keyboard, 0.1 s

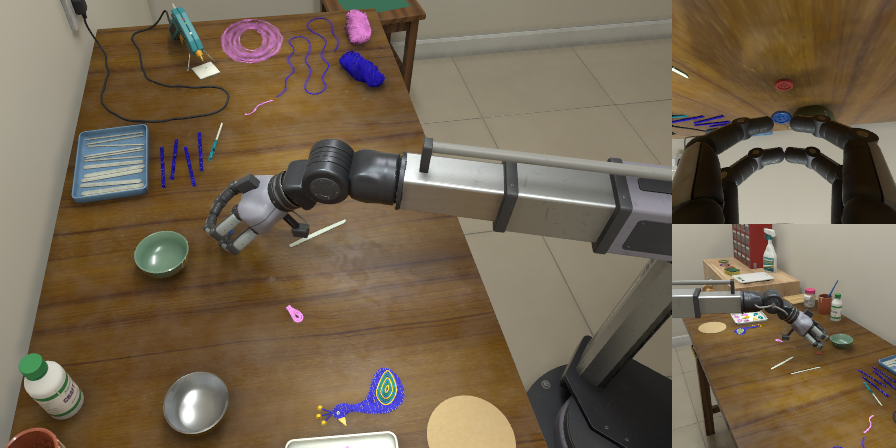R -193 715 599, -76 63 13, -17 0 -99, 15, tips 18 -17 131, 18 14 131, -18 8 129, -18 -8 129. Camera 1521, 1 77 64, 100 -1 0

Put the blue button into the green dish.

> a20 s7 q1 x15
